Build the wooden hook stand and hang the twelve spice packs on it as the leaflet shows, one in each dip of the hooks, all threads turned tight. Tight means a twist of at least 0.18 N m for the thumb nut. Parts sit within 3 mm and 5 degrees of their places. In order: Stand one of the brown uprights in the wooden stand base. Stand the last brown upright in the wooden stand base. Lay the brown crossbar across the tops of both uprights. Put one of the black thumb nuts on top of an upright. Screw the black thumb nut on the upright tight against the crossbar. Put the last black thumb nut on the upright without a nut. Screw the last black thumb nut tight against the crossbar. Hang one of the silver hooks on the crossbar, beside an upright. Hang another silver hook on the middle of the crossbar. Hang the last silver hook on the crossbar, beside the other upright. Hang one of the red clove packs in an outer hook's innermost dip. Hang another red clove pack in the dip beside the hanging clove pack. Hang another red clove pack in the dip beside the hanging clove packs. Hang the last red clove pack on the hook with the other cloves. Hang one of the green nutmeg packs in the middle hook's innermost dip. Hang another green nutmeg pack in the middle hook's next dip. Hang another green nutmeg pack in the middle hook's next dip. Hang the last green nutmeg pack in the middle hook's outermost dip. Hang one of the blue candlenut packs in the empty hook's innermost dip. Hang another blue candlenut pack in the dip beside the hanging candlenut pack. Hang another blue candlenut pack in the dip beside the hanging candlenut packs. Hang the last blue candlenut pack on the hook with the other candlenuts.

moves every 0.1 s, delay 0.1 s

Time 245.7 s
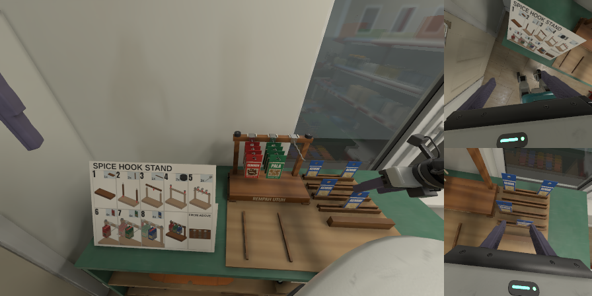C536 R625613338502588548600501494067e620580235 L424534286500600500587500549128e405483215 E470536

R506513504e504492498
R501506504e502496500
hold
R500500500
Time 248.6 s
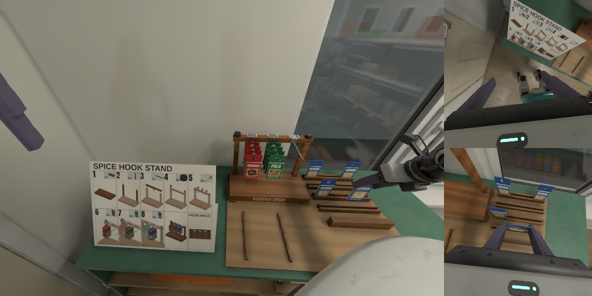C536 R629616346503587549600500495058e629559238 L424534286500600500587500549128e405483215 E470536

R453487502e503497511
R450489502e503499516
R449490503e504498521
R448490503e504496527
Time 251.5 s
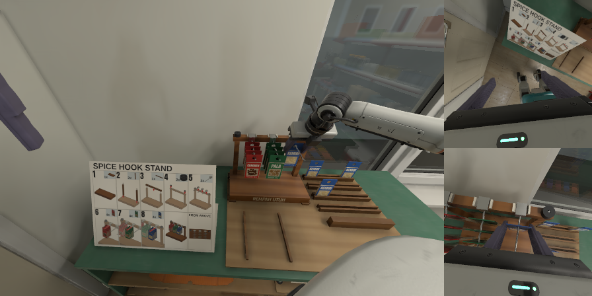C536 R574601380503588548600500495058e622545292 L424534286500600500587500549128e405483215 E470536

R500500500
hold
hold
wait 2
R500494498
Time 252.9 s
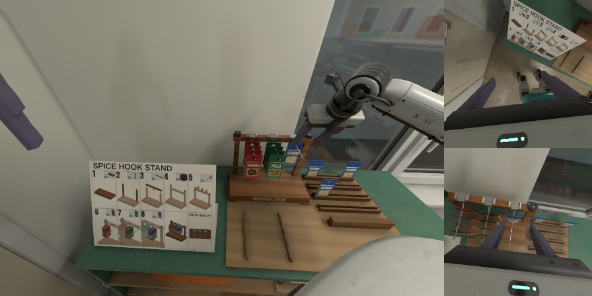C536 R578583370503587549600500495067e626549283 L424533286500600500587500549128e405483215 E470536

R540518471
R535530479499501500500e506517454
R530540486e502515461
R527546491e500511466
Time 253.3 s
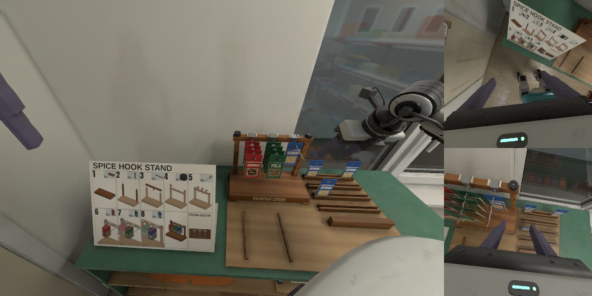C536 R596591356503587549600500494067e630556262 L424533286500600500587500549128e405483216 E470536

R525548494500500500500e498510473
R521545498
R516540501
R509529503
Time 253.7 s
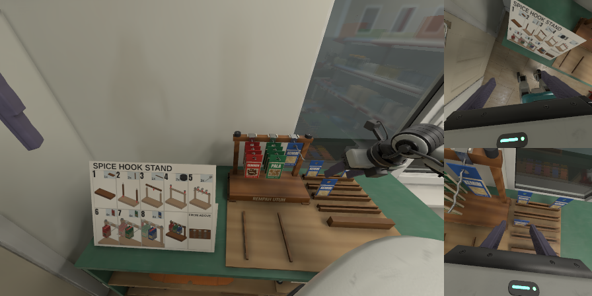C536 R607611354503587549600500494067e630560250 L424533286500600500587500549128e405483216 E470536

R504517504
R501508504e499505503
Re499505501
hold
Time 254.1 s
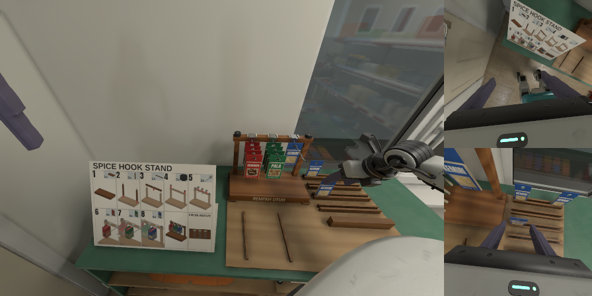C536 R610620355503587548600500494067e630561250 L424533286500600500587500549128e405483215 E470536

hold
hold
R500506503
R501513506
R501521512
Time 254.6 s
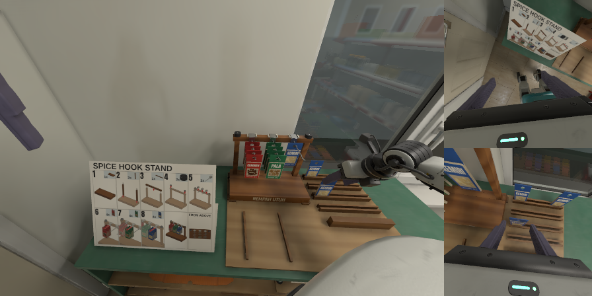C536 R610622355503587548600500494067e630562251 L424533286500600500587500549128e405483216 E470536

R501526515
R501523513
R501515508
R500507503e499503503
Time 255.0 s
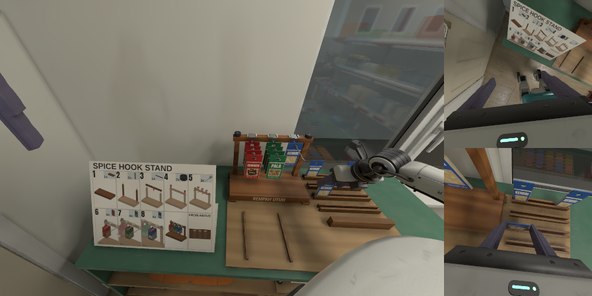C536 R610632361503587548600500494067e630561257 L424533286500600500587500549128e405483215 E470536

R500502501
hold
R500500500500500500487
R500500500
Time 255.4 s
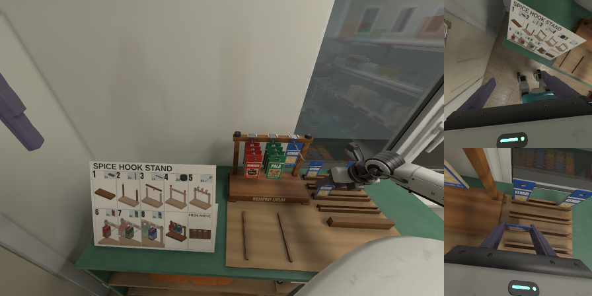C536 R610634362503587549600500494067e630562258 L424534286500600500587500549128e405483215 E470536

hold
hold
hold
hold
R500494500
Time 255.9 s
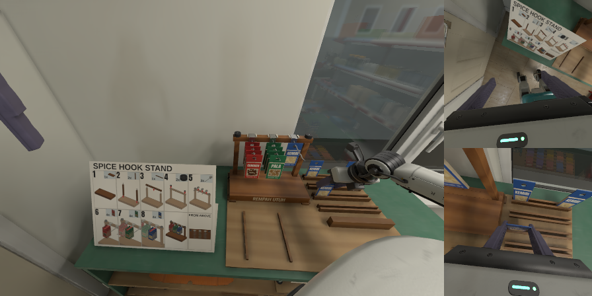C536 R610634362503587549600500494058e630562258 L424534286500600500587500549128e405483215 E470536

R500486500
R498475499
R494466496e501499494
R483463489e500501494
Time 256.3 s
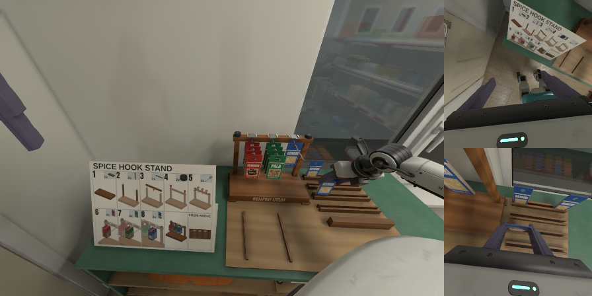C536 R609625362503587549600500494058e630561257 L424534286500600500587500549128e405483215 E470536

R473464483e500500495
R468465480e500498499
R465466479e501498501
R461469481e501496510
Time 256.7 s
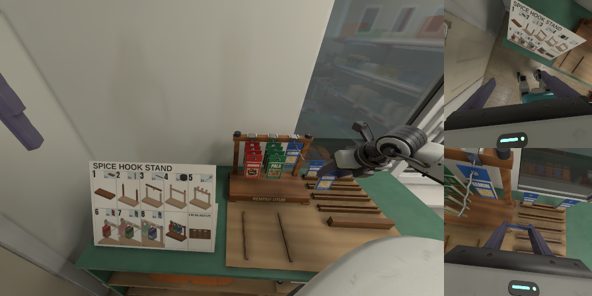C536 R598609354503587549600500494058e630561255 L424533286500600500587500549128e405483216 E470536

R458473484e500495520
R456483491
R457493498
R468499501
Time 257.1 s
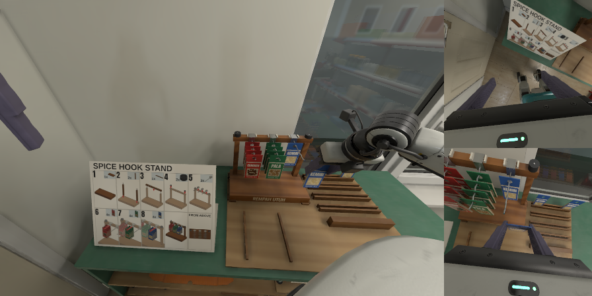C536 R580599349504587549600500494058e630558263 L424534286500600500587500549128e405483216 E470536

R480500501
R490500500
hold
hold
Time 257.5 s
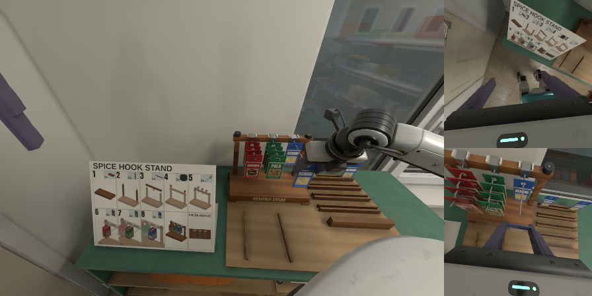C536 R572599349503587549600500494058e629554272 L424534286500600500587500549128e405483215 E470536

hold
hold
R500501506
R501501513
R501503521
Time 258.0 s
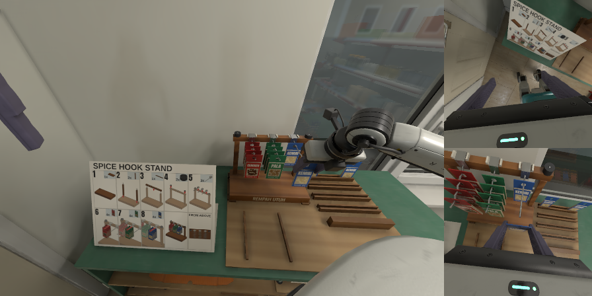C536 R572599350503587549600500494058e629554273 L424534286500600500587500549128e405483216 E470536

R501504526
R501502531
R502500534
R502500533
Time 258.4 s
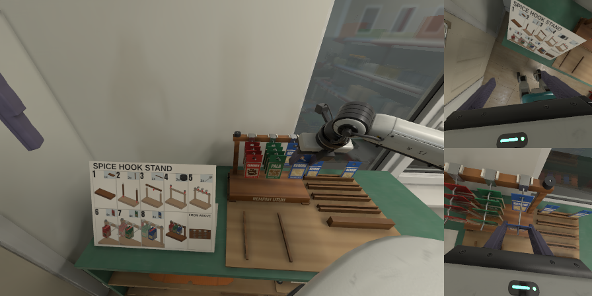C536 R573601363503588548600500494058e627551280 L424534286500600500587500549128e405483215 E470536

R501501529
R501502519
R501503510501500500510
R501502504501500500509
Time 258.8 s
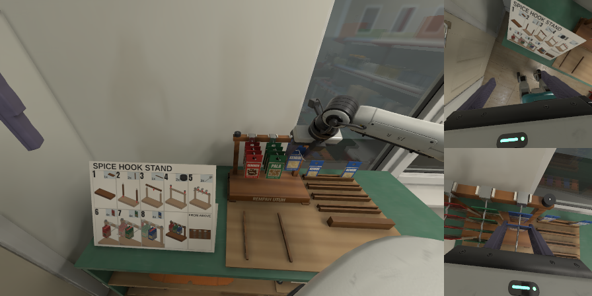C536 R573602374503588548600500494058e624548288 L424534286500600500587500549128e405483215 E470536

R500501502
hold
hold
hold
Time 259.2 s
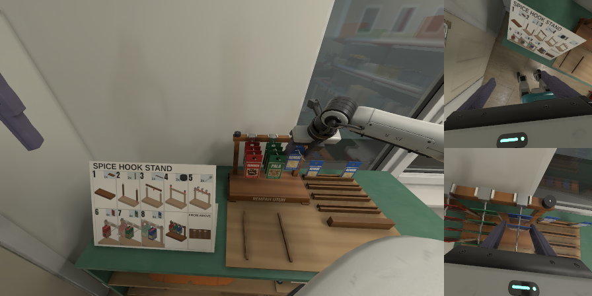C536 R573602375503587549600500494067e624547288 L424534286500600500587500549128e405483215 E470536

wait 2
R500494497
R500486494
R499473490e500504498
R500465487e501504498
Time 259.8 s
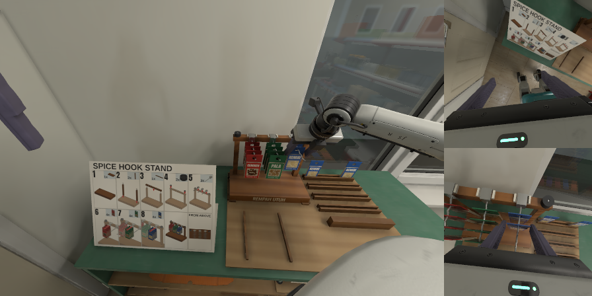C536 R573599373503587549600500494067e624548287 L424534286500600500587500549128e405483215 E470536

R506466487e502504495
R515474488e502506493
R529486493
R542498498
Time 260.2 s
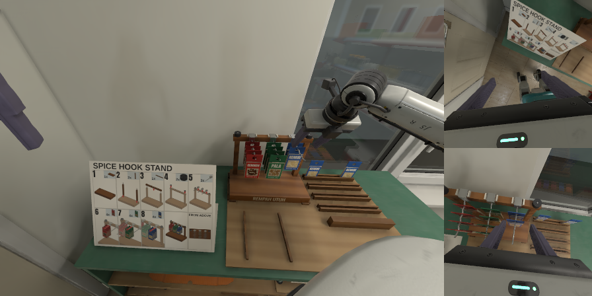C536 R575586368503587549600500494067e626550285 L424533286500600500587500549128e405484216 E470536

R547511504
R545523509
R536534515e502508487
R528541519e500506495
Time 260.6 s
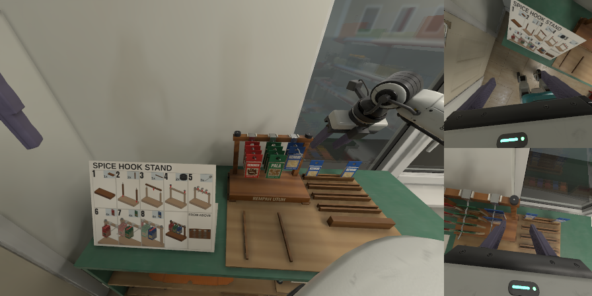C536 R595589369503587549600500494067e629554274 L424533286500600500587500549128e405483216 E470536

R524543521e500501499
R523544521e499498505
R519541521e498497509
R514537519e497497512
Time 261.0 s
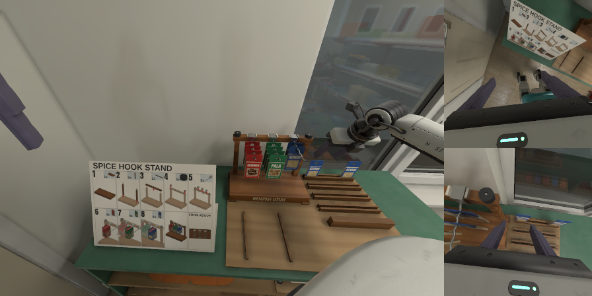C536 R606605376503588548600500494067e629556274 L424533286500600500587500549128e405483215 E470536

R508527514
R503516509
R500507504
hold
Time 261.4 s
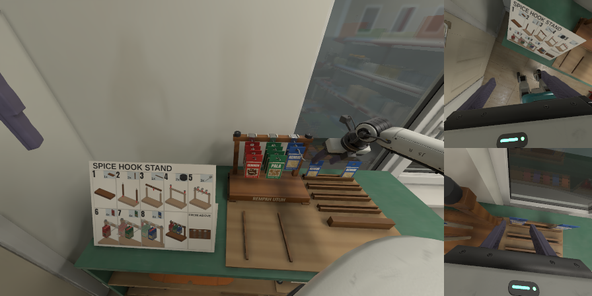C536 R611620384503587548600500494067e627554278 L424533286500600500587500549128e405483215 E470536

hold
hold
hold
R500506503
R500514507
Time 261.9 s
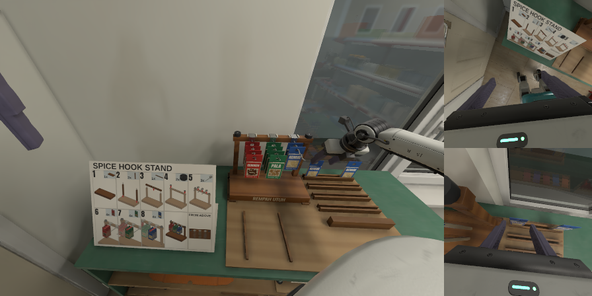C536 R611621384503587549600500494067e627554278 L424533286500600500587500549128e405483216 E470536

R501522512
R501527515500499500500
R501523513e493487520
R500515509e494489515
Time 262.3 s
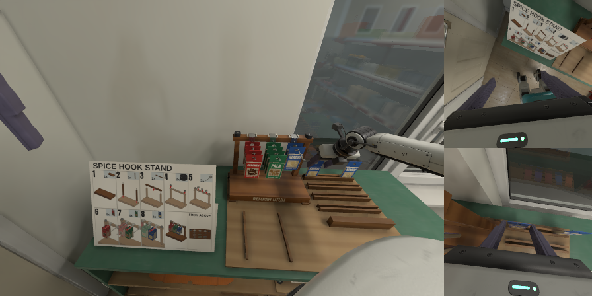C536 R612631389503587548600500495067e625551285 L424533286500600500587500549128e405483215 E470536

R500507504e497494508
hold
R500500500
R500500500500500500487
